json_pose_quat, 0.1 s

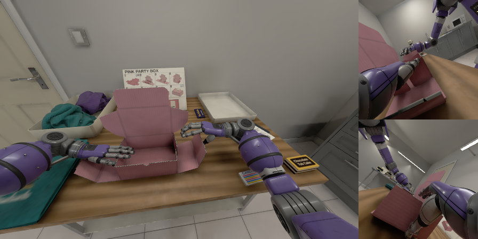R 544 -118 82, 7 73 -68, 7 67 74, 94, tips 16 -3 126, 21 105 125, 4 106 125, -12 107 121. L 509 221 10, -14 -43 -89, -4 90 -43, 30, tips 56 -104 74, 26 -144 96, 4 -153 102, -18 -144 98. Base. Camera 189 -13 463, 80 -11 -59, -13 -99 0
{"right": {"position": [0.544, -0.118, 0.082], "rotation": [0.020, 0.047, 0.915, 0.401], "gripper": 0.094, "thumb": [0.016, -0.003, 0.126], "index": [0.021, 0.105, 0.125], "middle": [0.004, 0.106, 0.125], "ring": [-0.012, 0.107, 0.121]}, "left": {"position": [0.509, 0.221, 0.010], "rotation": [0.074, 0.003, -0.973, 0.219], "gripper": 0.030, "thumb": [0.056, -0.104, 0.074], "index": [0.026, -0.144, 0.096], "middle": [0.004, -0.153, 0.102], "ring": [-0.018, -0.144, 0.098]}, "base": [0.000, 0.000, 0.000]}

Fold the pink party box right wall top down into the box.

{"right": {"position": [0.546, -0.120, 0.057], "rotation": [0.023, 0.054, 0.918, 0.392], "gripper": 0.096, "thumb": [0.015, -0.011, 0.124], "index": [0.021, 0.106, 0.124], "ring": [-0.012, 0.107, 0.122]}, "left": {"position": [0.505, 0.222, -0.009], "rotation": [0.082, 0.003, -0.978, 0.191], "gripper": 0.015, "thumb": [0.053, -0.105, 0.074], "index": [0.028, -0.132, 0.109], "middle": [0.004, -0.153, 0.103], "ring": [-0.020, -0.142, 0.100]}}
